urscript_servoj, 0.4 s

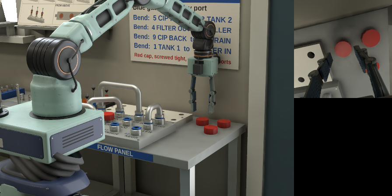R joints 4 59 -11 61 11 61 -17, 663 -107 68, -1 0 -100, 4 -100 0, 58. Torso joints 356. Base. Camera -889 -911 527, 81 54 -24, 55 -83 -2
servoj([0.0739, 1.0236, -0.1885, 1.0725, 0.1849, 1.0725, -0.3016])
rq_move(149)
set_torso([0.356])
set_base([0.000, 0.000, 0.0000])

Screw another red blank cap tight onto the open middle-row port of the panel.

servoj([0.0788, 1.0470, -0.1827, 1.0703, 0.1860, 1.0417, -0.3198])
